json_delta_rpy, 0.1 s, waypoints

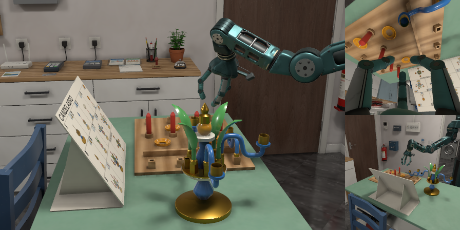R 633 270 189, 25 22 -94, -13 97 19, 43, tips 0 -30 152, 26 15 152, -25 15 153. Base. Camera -330 1125 571, 77 -55 -32, -59 -81 -1

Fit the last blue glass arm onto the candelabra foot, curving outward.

{"arm": {"position": {"x": -26.0, "y": -11.7, "z": -15.3}, "rotation": {"roll": -6.8, "pitch": 5.4, "yaw": 10.3}, "grip": 0.30, "thumb": {"thumb_x": 0.0, "thumb_y": -1.4, "thumb_z": -0.3}, "index": {"index_x": 0.4, "index_y": 0.7, "index_z": -0.3}, "middle": {"middle_x": 0.0, "middle_y": 0.2, "middle_z": -0.7}}}
